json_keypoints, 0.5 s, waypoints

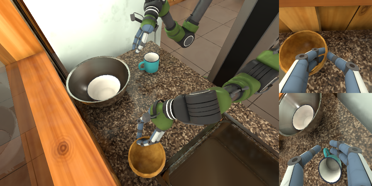R 619 -220 961, 57 0 -82, -41 -87 -28, 23, tips 0 -21 145, 12 19 147, -12 19 146. L 847 115 892, 66 -4 -75, -12 -99 -5, 0, tips 0 11 144, 12 -7 146, -12 -6 146. Camera 936 261 1374, -33 -51 -80, -81 59 -4
{"right": {"points": [550.7, -219.9, 1059.5, 627.7, -201.1, 967.0, 610.3, -238.5, 954.9], "thumb": [0.0, -21.0, 145.2], "index": [11.5, 19.1, 146.5], "middle": [-11.5, 19.0, 146.5]}, "left": {"points": [767.2, 120.5, 981.8, 845.5, 105.4, 891.6, 848.0, 125.5, 892.6], "thumb": [0.0, 10.6, 144.0], "index": [11.5, -7.3, 146.1], "middle": [-11.5, -6.2, 146.0]}}

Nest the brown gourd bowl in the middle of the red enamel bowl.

{"right": {"points": [550.6, -219.9, 1059.6, 627.7, -201.1, 967.1, 610.2, -238.5, 954.9], "thumb": [0.0, -21.1, 145.2], "index": [11.5, 19.0, 146.6], "middle": [-11.5, 19.1, 146.4]}, "left": {"points": [767.1, 118.4, 1002.7, 845.4, 103.4, 912.6, 847.9, 123.2, 913.6], "thumb": [0.0, -7.1, 134.9], "index": [11.5, 7.6, 138.1], "middle": [-11.5, 8.0, 138.7]}}
